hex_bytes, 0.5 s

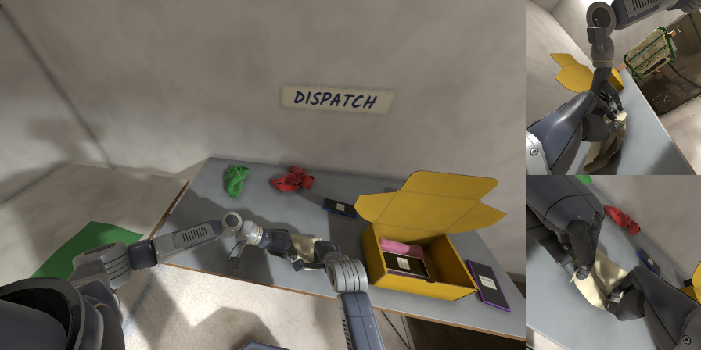R 184 659 279, 0 100 1, 11 0 99, 0, tips 16 38 125, 17 53 126, 6 45 63, -10 41 57, -22 42 51. L 88 634 283, 46 88 -7, -87 47 13, 0, tips 15 -47 123, 16 -62 125, 7 -45 63, -10 -43 56, -22 -42 51. Base. Head 10 42. Camera 682, 0 67 74, 100 0 0

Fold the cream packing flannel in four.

8C68BA5C278B8097A3FEC8008008008008008008008008008058157F680080080075B7A3628800800800FEC800800800800800800800800800800800800800800800800800800800800
